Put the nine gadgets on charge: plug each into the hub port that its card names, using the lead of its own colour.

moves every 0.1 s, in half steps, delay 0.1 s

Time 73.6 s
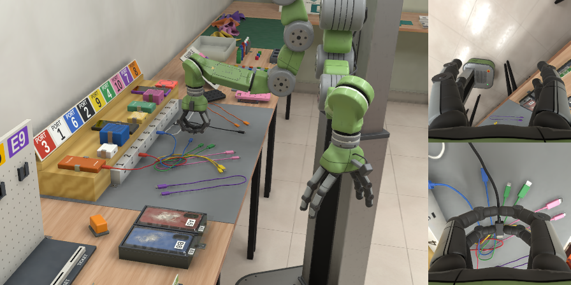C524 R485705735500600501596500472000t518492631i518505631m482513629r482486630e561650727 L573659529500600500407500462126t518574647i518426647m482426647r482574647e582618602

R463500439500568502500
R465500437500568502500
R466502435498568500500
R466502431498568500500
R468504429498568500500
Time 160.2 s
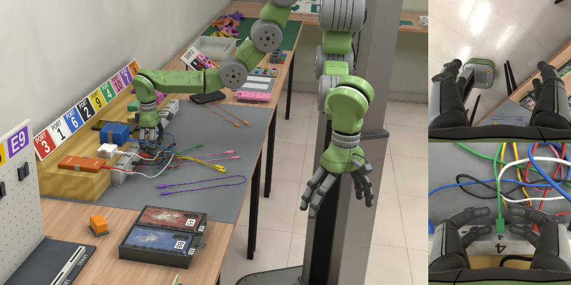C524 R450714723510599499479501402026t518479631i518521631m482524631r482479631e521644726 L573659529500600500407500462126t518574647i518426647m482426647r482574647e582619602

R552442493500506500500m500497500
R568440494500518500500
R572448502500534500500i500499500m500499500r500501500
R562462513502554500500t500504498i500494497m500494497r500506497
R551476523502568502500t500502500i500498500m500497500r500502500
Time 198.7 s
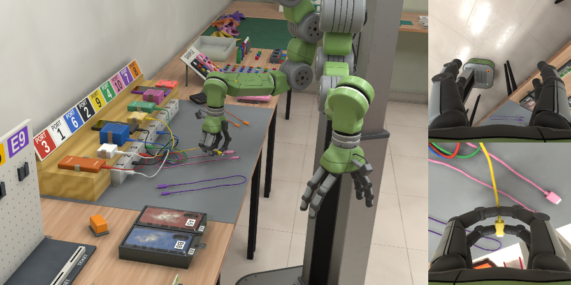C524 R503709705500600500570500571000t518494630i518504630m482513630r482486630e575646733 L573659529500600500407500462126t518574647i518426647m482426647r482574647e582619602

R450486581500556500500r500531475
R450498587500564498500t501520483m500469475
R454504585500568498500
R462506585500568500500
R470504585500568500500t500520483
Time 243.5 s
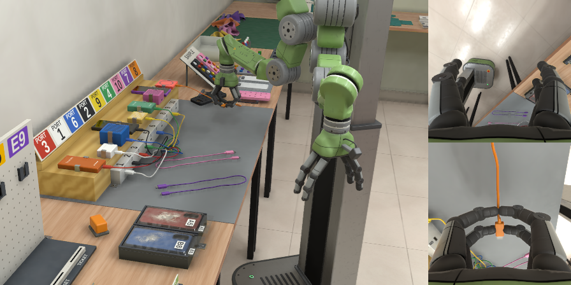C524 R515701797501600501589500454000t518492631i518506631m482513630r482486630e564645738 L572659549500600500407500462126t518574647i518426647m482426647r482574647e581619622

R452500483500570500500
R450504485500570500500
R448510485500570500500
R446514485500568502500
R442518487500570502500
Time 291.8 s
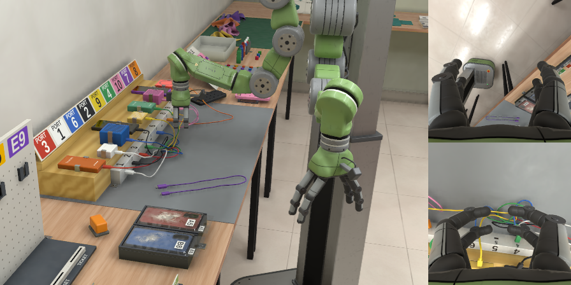C524 R474701736502600501504501400025t518479630i518521630m482521631r482479631e547650723 L566659524500600500407500462126t518574647i518426647m482426647r482574647e575619597

R477500387498482502500
R479500386498484500500
R481498384496484502500
R483498384496484502500
R487500382498486502500
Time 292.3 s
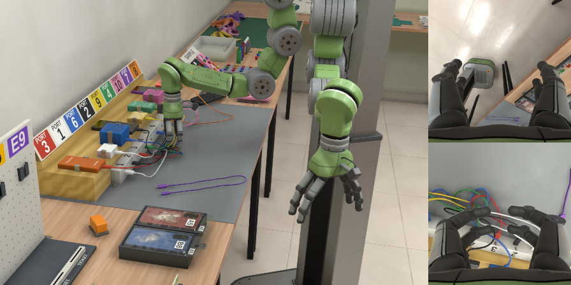C524 R468701706501600501519501402025t518479630i518521630m482521631r482479631e543651721 L566659524500600500407500462126t518574647i518426647m482426647r482574647e575619597

R491500382498486500500
R497498382498488500500
R501500384496488500500
R505512392496490502500
R508528404498490502500
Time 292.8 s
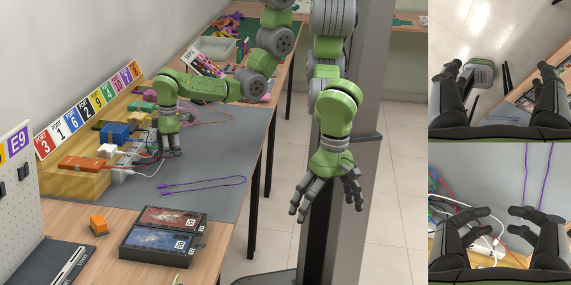C524 R467703673500600501531501405025t518479630i518521630m482521631r482479631e532650711 L566659524500600500407500462126t518574647i518426647m482426647r482574647e575619597

R506540430498494500500
R503546456498496500500
R502544480
R500532494
R500516500
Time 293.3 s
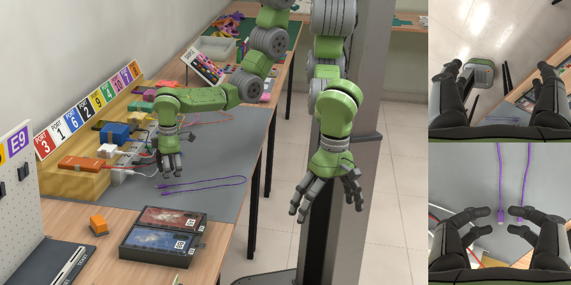C524 R467712662500600501534501406025t518479630i518521630m482521631r482479631e530650707 L566659524500600500407500462126t518574647i518426647m482426647r482574647e575619597

hold
hold
R500498502498500500500
hold
hold
hold
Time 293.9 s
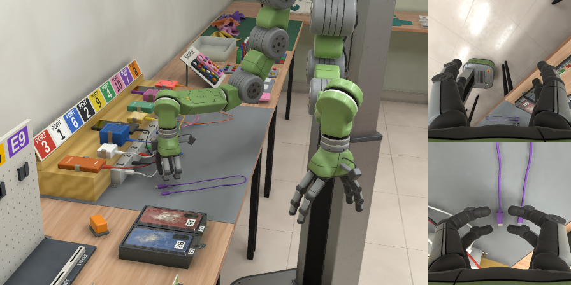C524 R467714661500600500534500406025t518479630i518521630m482521631r482479631e530650707 L566659524500600500407500462126t518574647i518426647m482426647r482574647e575619597

hold
R502498504
hold
R500498504
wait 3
R502514500
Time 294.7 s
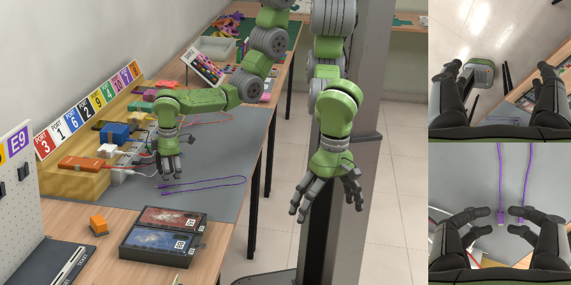C524 R467714662500600500534500406025t518479630i518521630m482521631r482479631e530650707 L566659524500600500407500462126t518574647i518426647m482426647r482574647e575619597

R502528498
R502534500500500502500
R502532502
R502526502
R502520502
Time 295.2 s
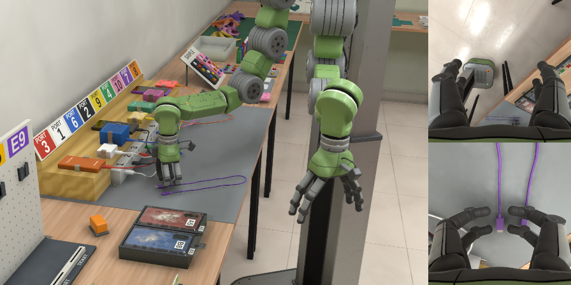C524 R467721661500600500534500406025t518479630i518521630m482521631r482479631e530650706 L566659524500600500407500462126t518574647i518426647m482426647r482574647e575619597

R500514502
R500508502
hold
hold
hold
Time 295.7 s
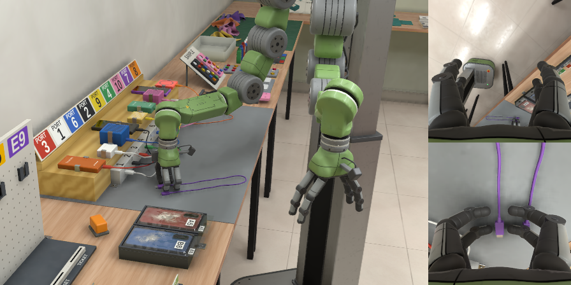C524 R467723661499600500534500406025t518479630i518521630m482521630r482479631e529650706 L566659524500600500407500462126t518574647i518426647m482426647r482574647e575619597

Rt500506500i500495500m500496500r500505500
hold
Ri500495500m500496500r500505500
Rt500503500i500495500m500496501r500505500
Ri500495500m500496501r500505500
Rt500502500i500495500m500496501r500505500
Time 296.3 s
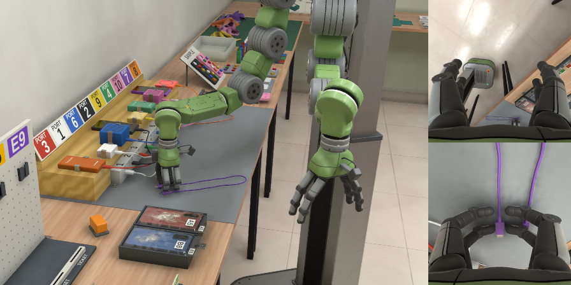C524 R467723661499600499534500406014t518485630i518515630m482517630r482485631e529651706 L566659524500600500407500462126t518574647i518426647m482426647r482574647e575619597

Rt500503500i500495500m500501500r500500499
Rt500503500i500495500m500501500r500499500
Rt500504500i500495500
Rt500504500i500495500
Rt500504500i500495500
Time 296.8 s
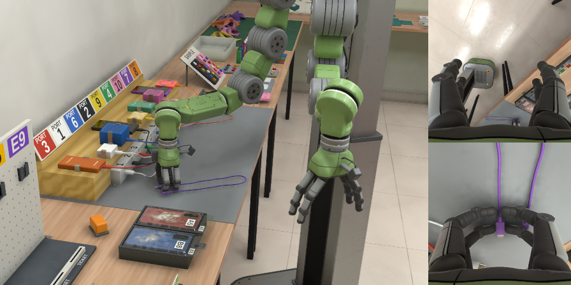C524 R467723661499600499534500406003t518489631i518508631m482516630r482485631e529651706 L566659524500600500407500462126t518574647i518426647m482426647r482574647e575619597

Rt500504500i500495500
Rt500504500i500494500
Rt500505499i500498499
Rt500505496i500491494m500493497r500508496
Rt500513490i500479484m500481489r500520488
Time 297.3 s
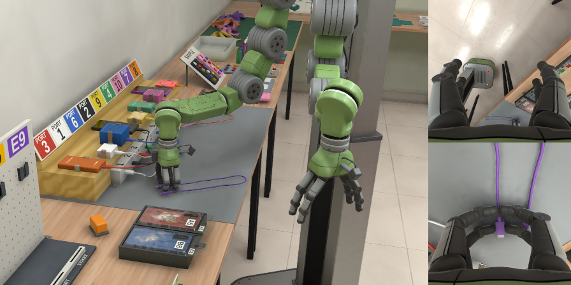C524 R467723661499600500534500406000t518492632i518506633m482516630r482485631e529650706 L566659524500600500407500462126t518574647i518426647m482426647r482574647e575619597

Rt500520482i500470472m500472479r500529477
Rt500521481i500468469m500471477r500530475
R504498504i500469470m500471478
R504490504r500531476
R502480502t500521482
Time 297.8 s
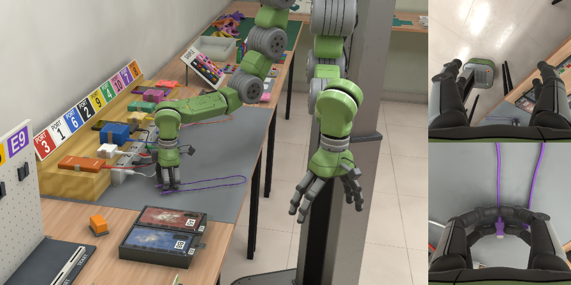C524 R467723661500600500534500406000t518493631i518505631m482514629r482487630e530651707 L566659524500600500407500462126t518574647i518426647m482426647r482574647e575619597

R500468502
R502464502
R502468502i500468470r500531475
R502478502
hold
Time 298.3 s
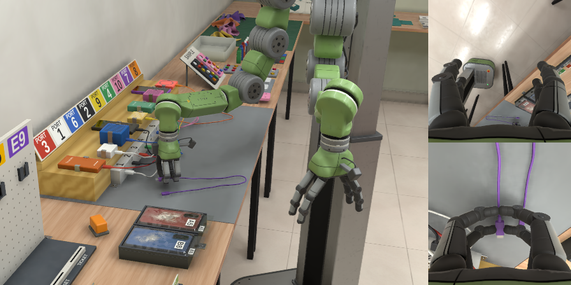C524 R467716661499600500534500406000t518493631i518505631m482514629r482487630e530650707 L566659524500600500407500462126t518574647i518426647m482426647r482574647e575619597

hold
hold
hold
hold
hold
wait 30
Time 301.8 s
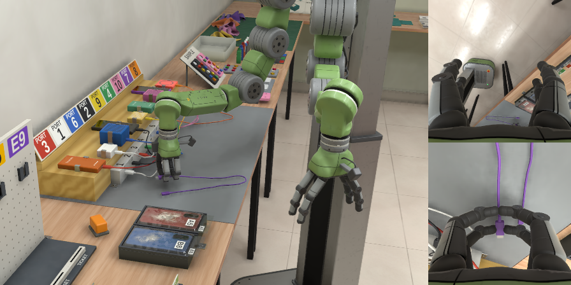C524 R467715661500600500534500406000t518493632i518505631m482514630r482487630e530650707 L566659524500600500407500462126t518574647i518426647m482426647r482574647e575619597

hold
hold
hold
hold
hold
hold
hold
hold
hold
hold
hold
Rt500522481
hold
Rm500470477
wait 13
R500484504500502500500
R500470510
R501456524500504500500
R503454544500506500500
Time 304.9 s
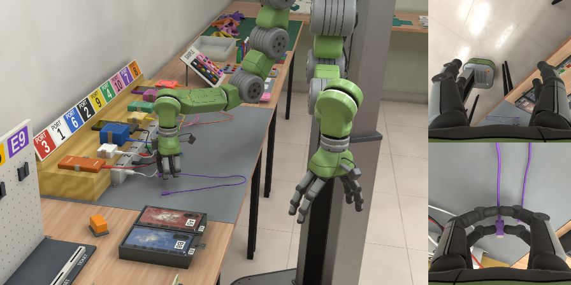C524 R467712662500600500533500406000t518493632i518505631m482514630r482487630e530650707 L566659524500600500407500462126t518574647i518426647m482426647r482574647e575619597

R506456570500508500500
R506464592502510498500
R508476604502512498500
R511484610502514498500
R517492612502514498500
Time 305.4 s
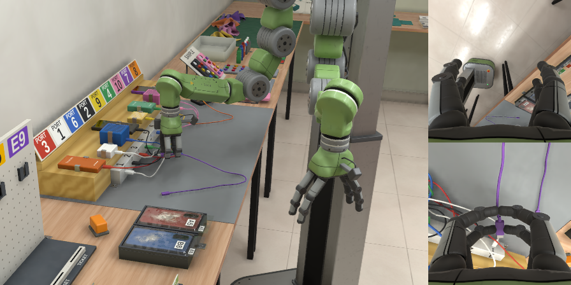C524 R469702680500600500526500403000t518493632i518505631m482514630r482487630e537651715 L566659524500600500407500462126t518574647i518426647m482426647r482574647e575619597

R519496612502516498500
R521500610502516498500
R521502612502516498500
R523504611502516498500
R525506611502518498500
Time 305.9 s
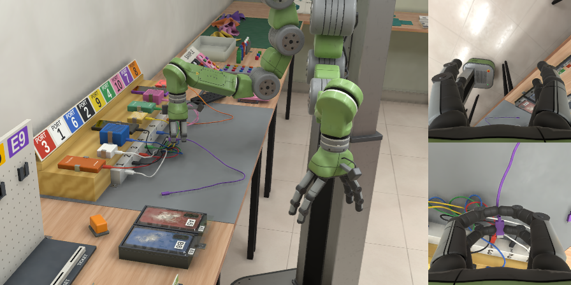C524 R473701708501600500513500401000t518493632i518505631m482514630r482487630e547651721 L566659524500600500407500462126t518574647i518426647m482426647r482574647e575619597

R525506609504518498500r500532475
R523506610504518498500
R523506611502516498500
R525508611502516498500
R525508611502516498500
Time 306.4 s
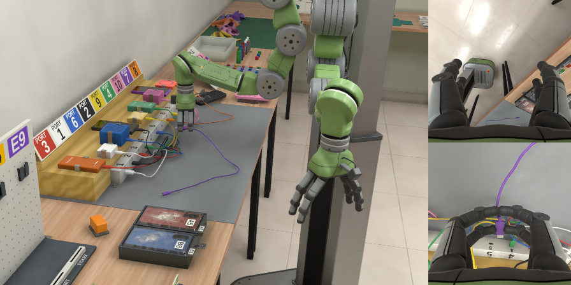C524 R479702736503600500497500400000t518493632i518505631m482514630r482487630e552651722 L566659524500600500407500462126t518574647i518426647m482426647r482574647e575619597

R525508609502516498500
R523510610502514498500
R519512610504512498500
R502520602504512498500
R482528588502510498500
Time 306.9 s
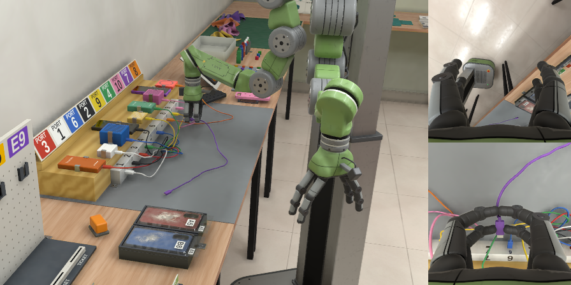C524 R485704764504600499484500401000t518493632i518505631m482514630r482487630e548651724 L566659524500600500407500462126t518574647i518426647m482426647r482574647e575619597

R453536551502506498500
R430542514502504498500
R428540494
R440530489
R458520491
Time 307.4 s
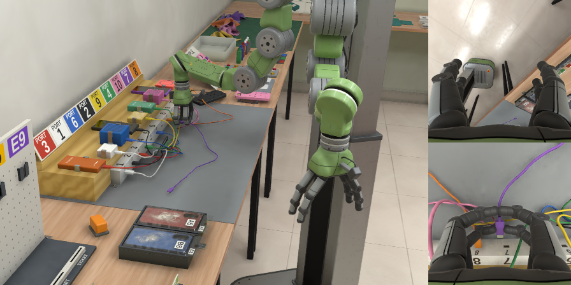C524 R473714775507600500478501402000t518493632i518504631m482514630r482487630e534650733 L566659524500600500407500462126t518574647i518426647m482426647r482574647e575619597

R472512495
R488506496
hold
hold
hold
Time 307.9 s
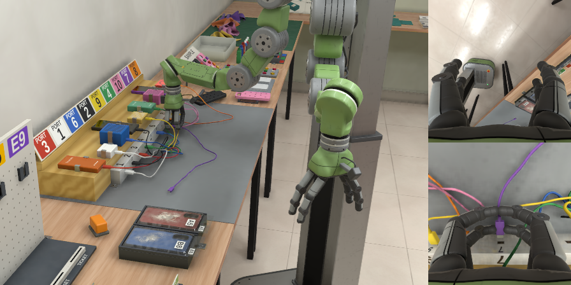C524 R467717773506600500478502402000t518493632i518504631m482514630r482487631e529650735 L566659524500600500407500462126t518574647i518426647m482426647r482574647e575619597

hold
hold
hold
R502500500
hold
Rt500522480
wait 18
Ri500469471
hold
hold
R494500502
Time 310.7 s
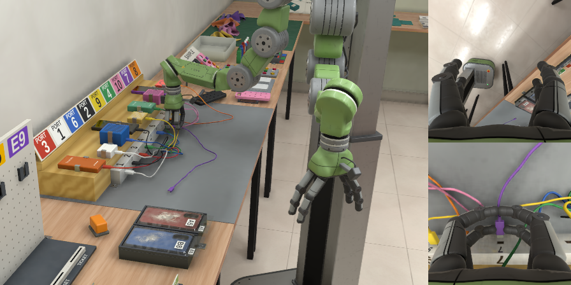C524 R467717773506600500478502402000t518493632i518504631m482514630r482487631e530650735 L566659524500600500407500462126t518574647i518426647m482426647r482574647e575619597

R486500504
R486498504500500502500
R490500502
R492500502
R492498504
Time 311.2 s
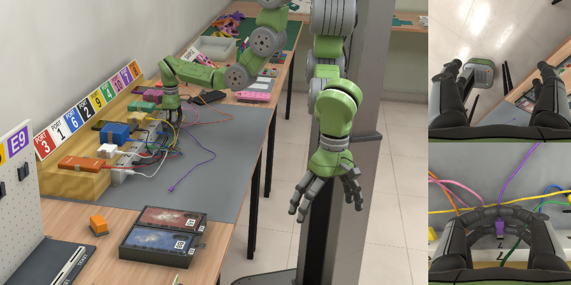C524 R463717774505600500478501402000t518493632i518504631m482514630r482487631e527649736 L566659524500600500407500462126t518574647i518426647m482426647r482574647e575619597

R490498504
R488498504r500532474
R484498504
R480498504
R478498507
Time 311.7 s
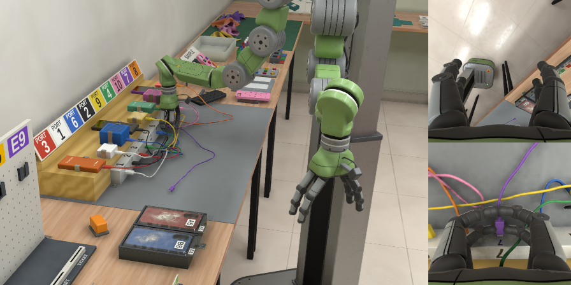C524 R462717774505600500478501402000t518493632i518504631m482513630r482487631e525648737 L566659524500600500407500462126t518574647i518426647m482426647r482574647e575619597

R476498507
R480498506
hold
R488498504
R494498502
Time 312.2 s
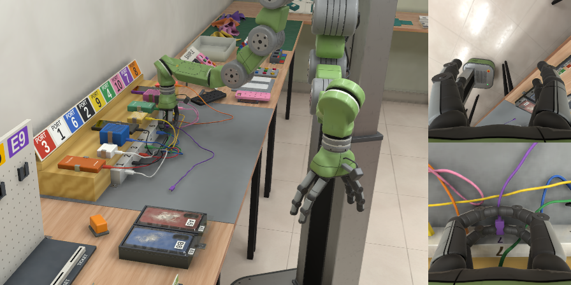C524 R460717774505600500478501402000t518493632i518504631m482513630r482487631e523648738 L567659524500600500407500462126t518574647i518426647m482426647r482574647e575619597

R496498502
hold
hold
hold
hold
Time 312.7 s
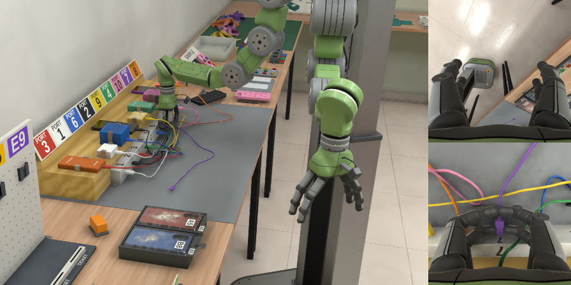C524 R460717774505600500478501402000t518493632i518504631m482513630r482487631e524648737 L566659524500600500407500462126t518574647i518426647m482426647r482574647e575619597

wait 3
Rt500521481i500470473m500471478r500531476
Rt500511489i500483485m500481487r500520486
Rt500495496i500505496m500498497r500502496
Rt500487499i500516500m500507501r500493500
Rt500486499i500518500m500509500r500492500
Rt500489501i500515502m500509501r500491501
Rt500497500i500506501m500508501r500496501
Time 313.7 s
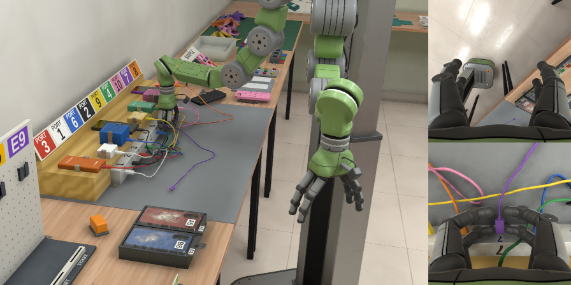C524 R460717775505600500478501402017t518482630i518515630m482517630r482482630e524648737 L566659524500600500407500462126t518574647i518426647m482426647r482574647e575619597

R500498500m500507501r500499500
Rr500501500
Ri500499500m500504501
R500494500
R504484498m500502501
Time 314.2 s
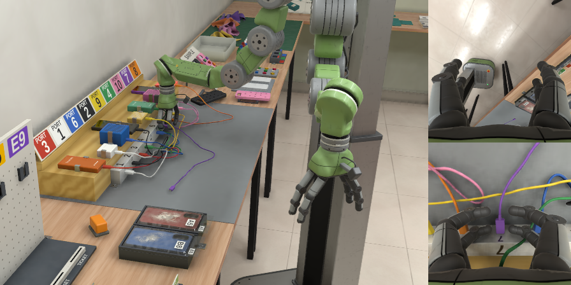C524 R460717775505600500479501402026t518479630i518521631m482523630r482478631e524648737 L566659524500600500407500462126t518574647i518426647m482426647r482574647e575619597

R510472498m500501501
R520460496m500500501
R536454493m500498500
R552448491m500497499
R562448489
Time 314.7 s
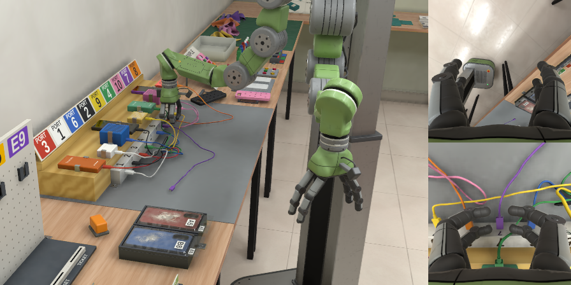C524 R463710774505600501479502402026t518479630i518521631m482524631r482479631e528648735 L566659524500600500407500462126t518574647i518426647m482426647r482574647e575619597

R568456486
R566466486m500499500
R558476489
R548482493
R536490495
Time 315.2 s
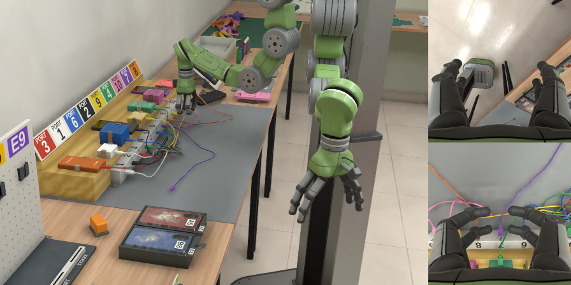C524 R479699770504600501478502402026t518479630i518521631m482522630r482479631e540649729 L566659524500600500407500462126t518574647i518426647m482426647r482574647e575619597

R522494497
hold
R504500502
hold
R502500500
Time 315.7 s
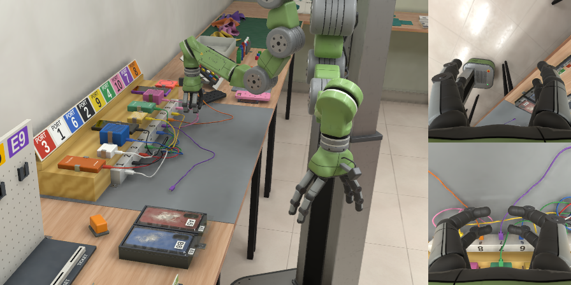C524 R484697769505600500478501402026t518479630i518521631m482521630r482479631e544649727 L566659524500600500407500462126t518574647i518426647m482426647r482574647e575619597

B503501500
B510506500
B519511500
B522513500
B515509500
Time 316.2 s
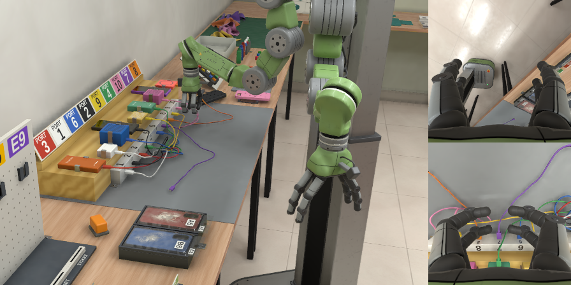C524 R482697767505600500478501402026t518479630i518521631m482521630r482479631e541649724 L564658522499600499407499462126t518574647i518426647m482426647r482574647e572619594

hold
hold
hold
hold
hold
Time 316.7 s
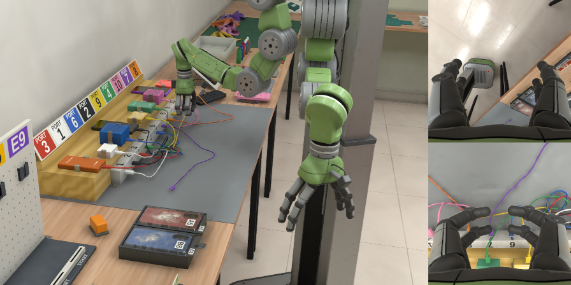C524 R478697763505600500478502402026t518479630i518521631m482521631r482479631e538649720 L560659518500600500407500462126t518574647i518426647m482426647r482574647e570619591

hold
hold
hold
hold
hold
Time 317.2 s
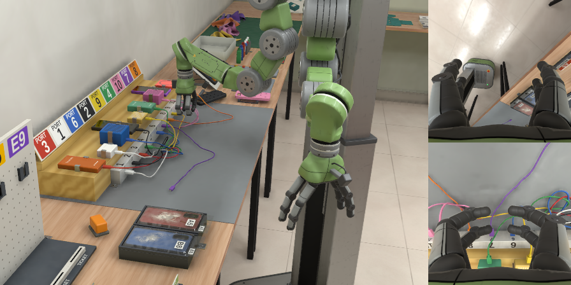C524 R478697762505600501478502402026t518479630i518521631m482521631r482479631e538649721 L559659517500600500407500462126t518574647i518426647m482426647r482574647e569619591

R504484504
R502470500
R496460490
R489458476
R479470444
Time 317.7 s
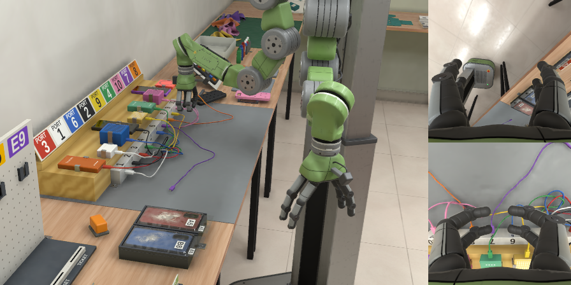C524 R478692762505600500478501402026t518479630i518521631m482521631r482479631e538647721 L560659518500600500407500462126t518574647i518426647m482426647r482574647e569619591

R470488415
R464500399
R462500395498500502500e498500488
R462500395e492500490
R462500395e488500490
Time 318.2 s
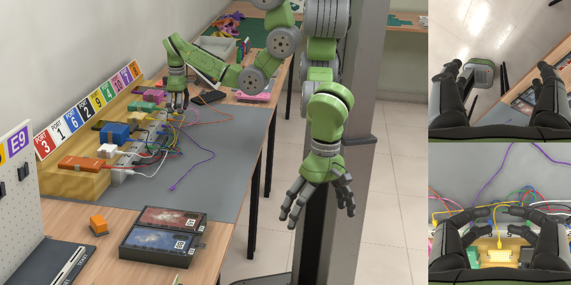C524 R470688741505600501478502402026t518479630i518521631m482521631r482479631e538647718 L560659518500600500407500462126t518574647i518426647m482426647r482574647e569619591

R462500395498500502500
R460498395498500504500
R462500395
R462500395
R462498395496500504500
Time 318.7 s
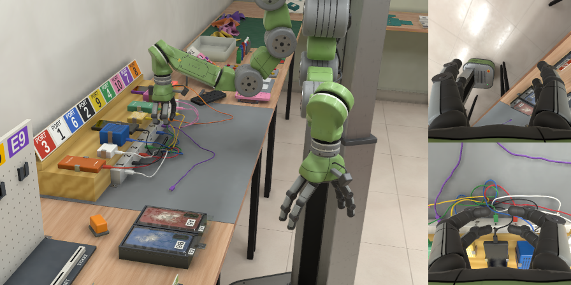C524 R460688713503600501479502402026t518479630i518521631m482521631r482479631e531647715 L560659518500600500407500462126t518574647i518426647m482426647r482574647e569619591

R460498395
R460500395
R460500395498500502500
R458500397
R456500397498498504500
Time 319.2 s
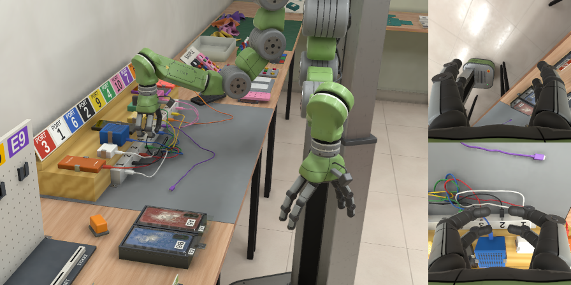C524 R449689686502600501479501402026t518479630i518521631m482521631r482479631e519646708 L560659518500600500407500462126t518574647i518426647m482426647r482574647e569619591

R454502397
R454504399
R452506405
R450508413
R452510431
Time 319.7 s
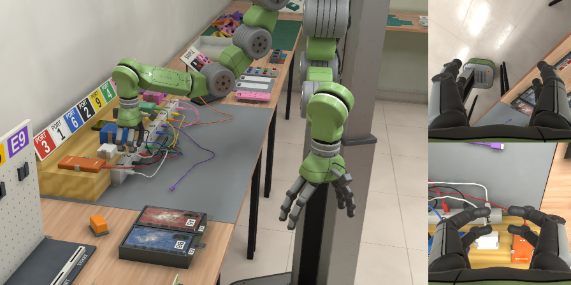C524 R437690659501600501479501402026t518479630i518521631m482521631r482479631e504640694 L560659518500600500407500462126t518574647i518426647m482426647r482574647e569619591

R459512449
R467512471
R476510489496502504500
R486506500
R496502502498500502500
